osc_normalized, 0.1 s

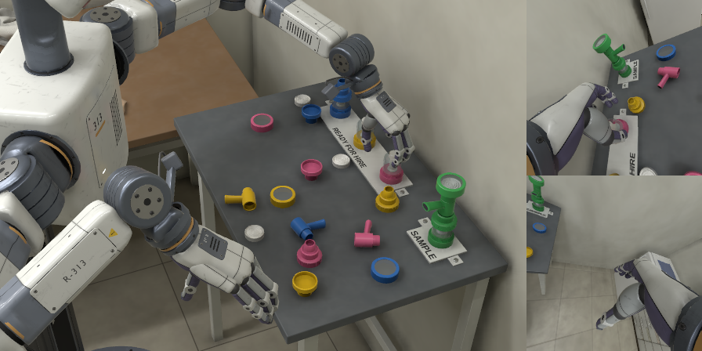R 400 -330 319, 0 0 -100, 100 0 0, 96, tips 15 -12 123, 21 106 124, 4 106 125, -13 107 122, -28 104 102. L 616 283 104, 0 0 -100, -86 51 0, 57, tips 15 -11 124, 24 -82 126, 6 -82 125, -10 -40 66, -22 -39 60. Base. Camera 561 -1046 1186, -11 74 -66, 99 14 -1

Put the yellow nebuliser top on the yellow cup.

[0.000, 0.000, 0.000, 0.000, 0.000, 0.000, -1.00, 0.000, 0.000, 0.000, 0.000, 0.000, 0.000, 0.000, 0.000, 0.000, 0.000, 0.000, 0.000, 0.000, 0.000, 0.000, 0.027, -0.077, -0.058, 0.001, 0.001, 0.013, -0.18, 0.000, 0.000, 0.000, 0.000, 0.000, 0.000, 0.000, 0.000, 0.000, 0.000, 0.000, 0.000, 0.000, 0.000, 0.000, 0.000, 0.000, 0.000]
